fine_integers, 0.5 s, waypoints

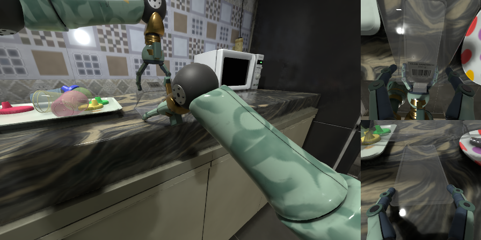R 414 154 7, 63 61 -48, 70 -72 0, 76, tips 0 -44 96, 0 43 96. L 438 178 81, 4 5 -100, 70 -71 0, 71, tips 0 42 96, 0 -40 97. Camera 124 24 104, 91 24 -33, 25 -97 0
41445,15383,720,-22397,-9069,-13245,7574,0,-4358,9591,0,4306,9635,43800,17787,8135,-28800,-11801,-889,7148,0,4223,9639,0,-4015,9704

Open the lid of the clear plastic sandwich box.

41500,15326,-442,-22612,-9141,-13032,6051,0,-4102,9676,0,3886,9771,48900,22805,13747,-28538,-11575,-2108,5751,0,3529,9726,0,-2994,9796
